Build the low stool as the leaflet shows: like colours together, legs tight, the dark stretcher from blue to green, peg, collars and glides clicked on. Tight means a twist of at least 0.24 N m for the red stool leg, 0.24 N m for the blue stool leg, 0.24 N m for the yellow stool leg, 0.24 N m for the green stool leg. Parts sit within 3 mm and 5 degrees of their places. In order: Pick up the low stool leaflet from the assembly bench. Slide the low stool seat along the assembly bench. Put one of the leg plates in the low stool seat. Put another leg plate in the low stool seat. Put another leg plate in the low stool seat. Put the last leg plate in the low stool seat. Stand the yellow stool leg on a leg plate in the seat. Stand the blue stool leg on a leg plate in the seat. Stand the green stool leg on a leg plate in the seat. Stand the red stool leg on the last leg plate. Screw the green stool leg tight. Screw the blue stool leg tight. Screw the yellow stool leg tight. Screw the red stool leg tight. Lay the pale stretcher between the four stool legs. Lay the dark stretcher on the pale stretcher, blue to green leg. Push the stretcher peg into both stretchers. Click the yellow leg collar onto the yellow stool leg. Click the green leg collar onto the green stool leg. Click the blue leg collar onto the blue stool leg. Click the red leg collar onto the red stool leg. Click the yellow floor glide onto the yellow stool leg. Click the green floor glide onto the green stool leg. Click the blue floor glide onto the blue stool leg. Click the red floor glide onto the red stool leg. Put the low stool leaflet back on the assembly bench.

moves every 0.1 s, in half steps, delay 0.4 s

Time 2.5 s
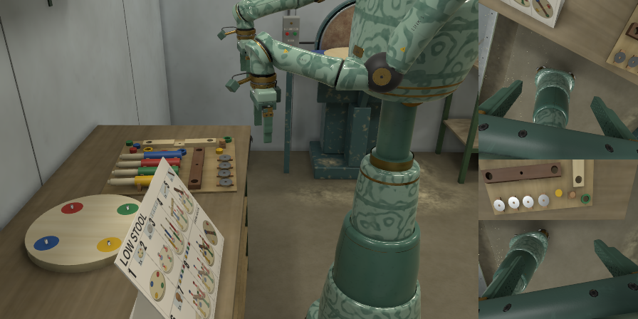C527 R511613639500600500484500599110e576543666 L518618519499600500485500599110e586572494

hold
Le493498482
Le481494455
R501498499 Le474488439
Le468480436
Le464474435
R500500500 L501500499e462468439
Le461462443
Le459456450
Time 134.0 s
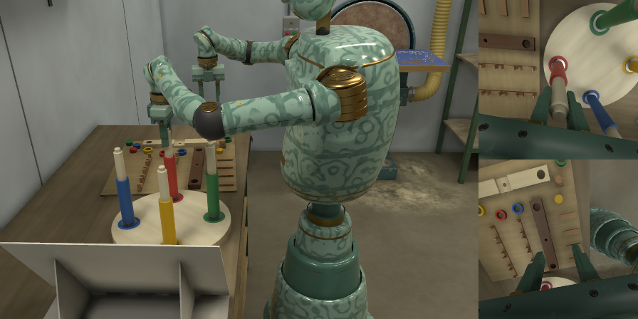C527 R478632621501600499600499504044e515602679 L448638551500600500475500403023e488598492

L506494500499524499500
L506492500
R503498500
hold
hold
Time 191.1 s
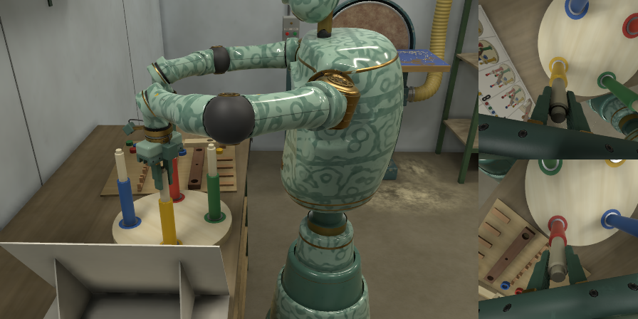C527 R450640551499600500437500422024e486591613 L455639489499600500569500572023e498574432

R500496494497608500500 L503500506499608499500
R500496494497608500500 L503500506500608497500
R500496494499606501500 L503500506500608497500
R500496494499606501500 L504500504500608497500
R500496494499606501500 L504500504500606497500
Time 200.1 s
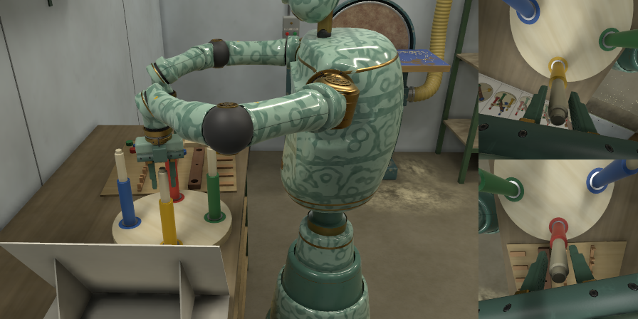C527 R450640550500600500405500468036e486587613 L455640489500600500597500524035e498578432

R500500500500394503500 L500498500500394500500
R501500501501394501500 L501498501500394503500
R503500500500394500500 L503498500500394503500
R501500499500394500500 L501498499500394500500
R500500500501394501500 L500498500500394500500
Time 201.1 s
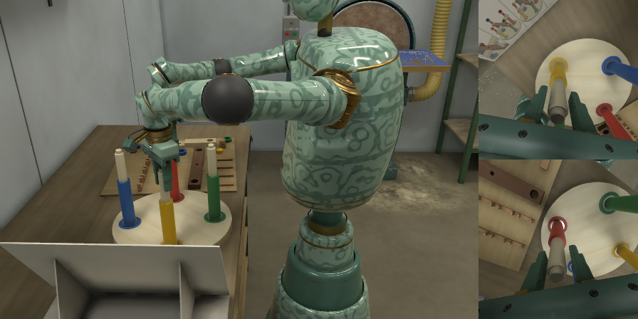C527 R450640550500600500571500430036e488602610 L455640489500600500435500576035e498565435

hold
R503500500500498500500 L503500500500498500500
hold
hold
hold
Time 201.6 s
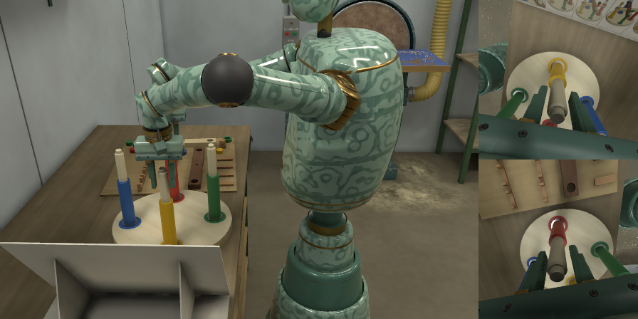C527 R450640550499600500600501509036e489609606 L455640489500600500400500499035e498558438

L500500500
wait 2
R500498500500544500480 L500498500500544500481
R500498500500588500500 L501498501500588500500
R500498500499602499500e494476514 L500500500500602500500
R501498499499606501500 L500500500500606500500
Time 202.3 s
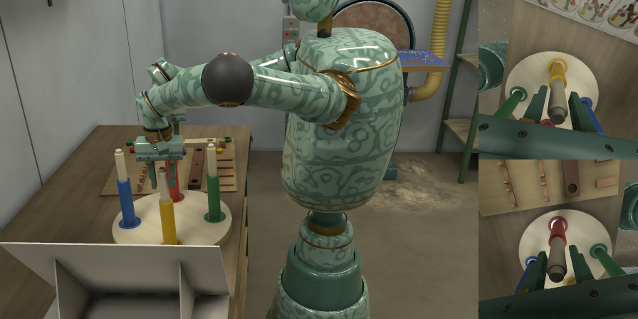C527 R450641550499600500599501510036e489609606 L455640489500600500400500498035e498558438

R503498500499604501500 L500500500500604500500
R503498500500604500500 L500500500499604499490
R503496500500604500500 L501500501499604499500
R503496497499604499500 L501500501500604497500
R503496497499604499500e497476506 L501500501500604497500
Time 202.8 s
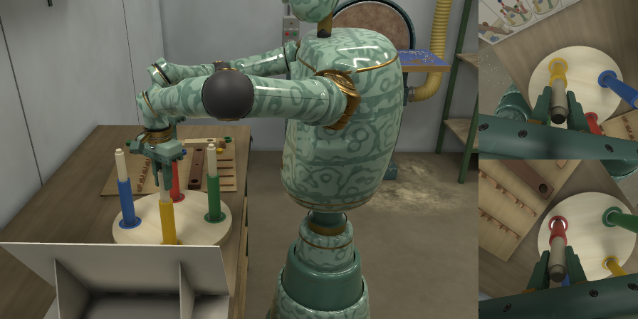C527 R450641550499600500575501434024e488604609 L455640489499600500431499572023e498564435

R503496497499604499500 L501500501499604499500
R504496496497604500500 L501500501499606499500
R504496496497602500500 L501500501499604499500
R503496494497604500500 L501500501499604499500
R503496494497604500500 L501500501499604499500e496514501
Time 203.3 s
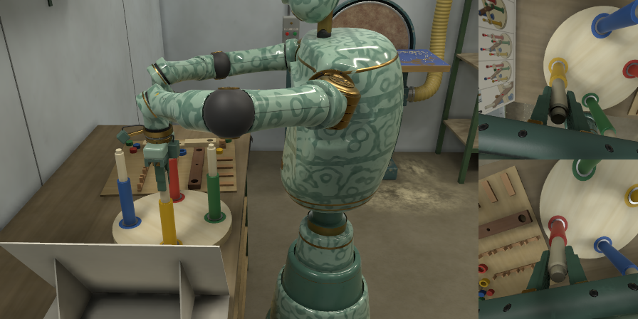C527 R450641550499600500484500401024e487596612 L455640489499600501524500597023e498571432

R503496494497604500500 L500500503499604499500
R501496493497602500500 L501500504499604499500
R501496493497604500500 L503500503499604499500
R501496493499604501500 L503500503499604499500
R500496494499602501500 L503500503499602499500
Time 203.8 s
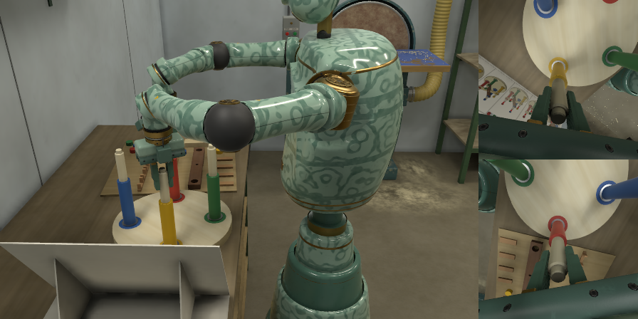C527 R450641551499600501413500451024e486588613 L455640489499600501591500541023e498577431

R499494493499604501500 L503500503499604499500
R499494493499604501500 L503500503499604499500
R499494496499604501500 L503500503499606499500
R500494494499606501490 L503500503499606499500
R501494496500606500500 L503500503499606499500
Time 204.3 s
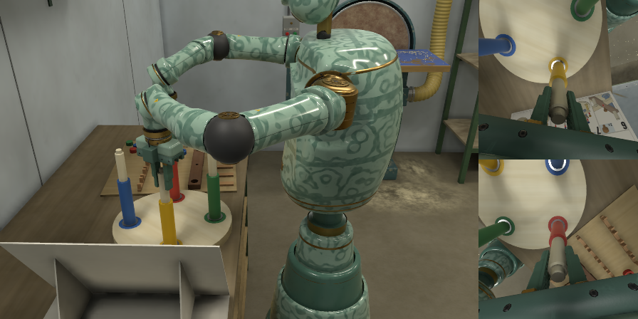C527 R450641551500600501416500555024e486580613 L454640489500600501579501438023e498583431

R503494494499604499500 L503500503499606499500e497512506
R503496497497604500500 L501500504499604499500
R503496494497590500500 L500500506499588499500
R504496493497570500500 L501500507499572499500
R503496492497552500500 L504500507497554500500
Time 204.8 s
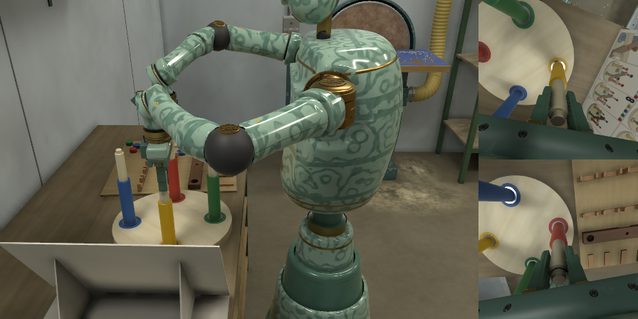C527 R450641550500600501499499600024e487572611 L455640488499600500492500400023e498589430

R503496492497536500500 L504500507497536500500
R503496492497524500500 L506500509500524500500
R501496493497516500500 L506500509500518500500
hold
hold
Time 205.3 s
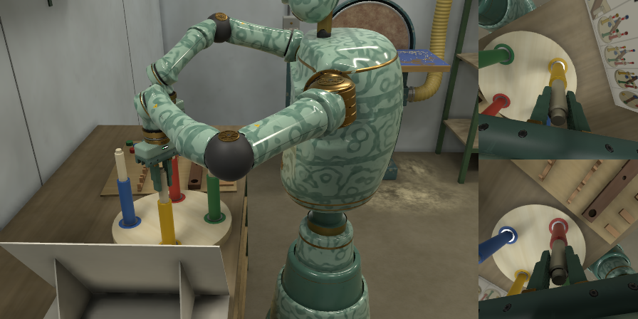C527 R450641551500600501562500578024e489565609 L454640488500600500432500427024e498592431

L506500509500506500500
L506500509500512500500
L506500509500512500500
L506500509499508499500
hold
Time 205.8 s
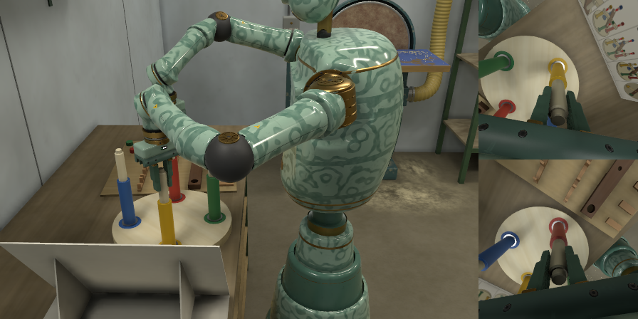C527 R450641551500600501569500572024e489564608 L454640488499600500425500434023e498593431

L506500509500502500500
hold
hold
R501496493499502501521 L506500509500500500521
hold
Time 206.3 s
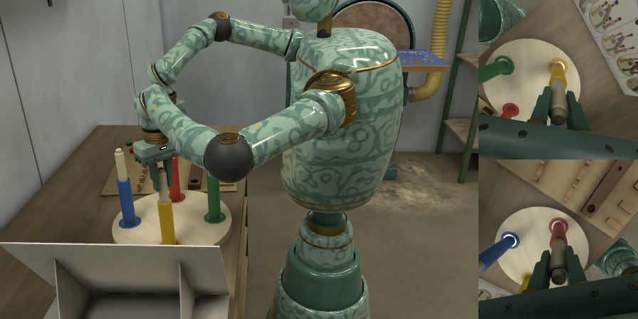C527 R450641551500600501569500572023e489564608 L454640488500600500420500440023e498593431

hold
hold
R500486500 L500486500
R500464500 L501464501
R503438500 L503436500
R503412500 L501412499
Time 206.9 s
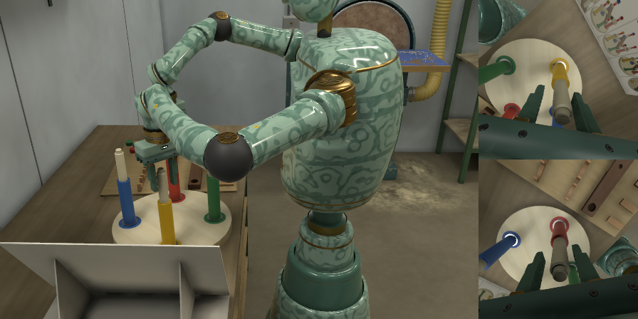C527 R450640550499600500570500572044e489564608 L455640489500600500420500440044e498593432

R504416513 L506418489500494500500
R510442533500498500500 L516446473500486500500
R516472562500496500500 L530476445500474500500
R525488594500494497500 L545494417499460499500
R531502615501492499500 L555504402499452499500
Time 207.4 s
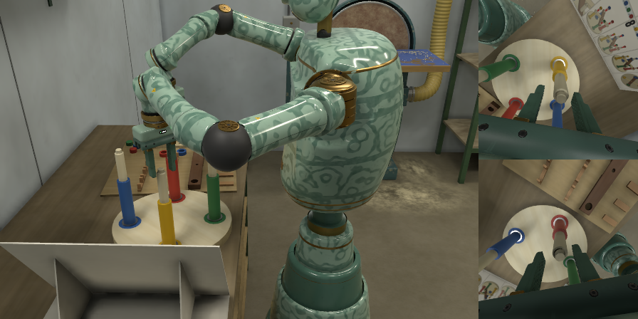C527 R450628550499600500570501572044e491557608 L455627489500600500420499440044e497586432

R534518621501492499500 L556510400499452499500
R534532623501492499516 L549510413500458500500
R533544622501492499500 L536508437500468500500
R531550621501492499500 L520504463499482499500
R530550622501492499500 L507502485
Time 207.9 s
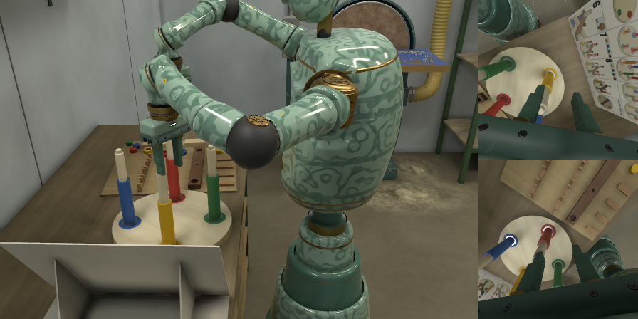C527 R455620569499600500567501575044e497552628 L464621472499600500440499420044e511581420

R531552623501490499500 L500500497499498499500
R533552622501490499500
R533550619501492499500
R533548616501492499500
R531548618500492500500
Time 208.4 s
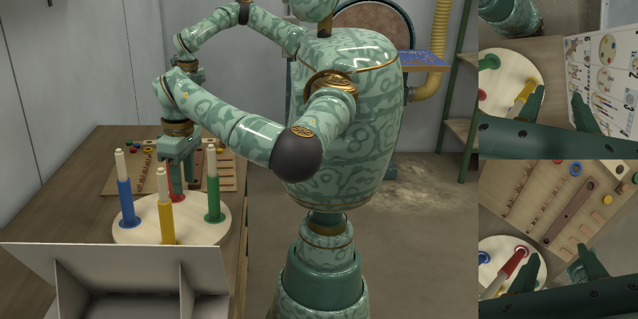C527 R463631602499600500561501579060e511560656 L472622457500600500461500408044e526582411

R531550618500492500500
R533550622503492500500e573536532
R531550621503492500500e566530522
R531548621503492500500
R531548618501492499500
